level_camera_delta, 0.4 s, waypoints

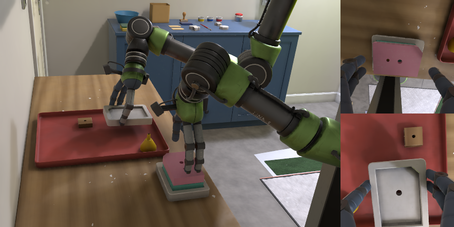R -118 473 974, -30 95 -9, -30 0 95, 92, tips 0 -53 146, 12 56 147, -12 56 147. L 60 444 732, -1 100 1, -28 -1 96, 113, tips 0 66 145, 12 -64 147, -12 -64 147. Base. Camera 532, 3 43 90, 100 -6 0

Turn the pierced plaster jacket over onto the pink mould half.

R500484500500500500485t500523499i500480500m500481500 L499497500500500500501t500500500i500500500m500500500 B500500500
